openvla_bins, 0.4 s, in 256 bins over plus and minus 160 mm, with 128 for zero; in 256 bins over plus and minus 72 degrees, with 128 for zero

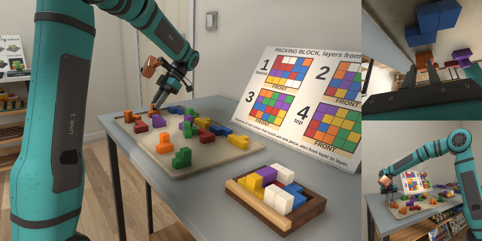R -101 -63 950, -55 83 -4, 51 30 -81, 27. Camera 321, 0 -94 -35

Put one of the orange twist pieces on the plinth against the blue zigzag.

128 128 128 128 128 128 0
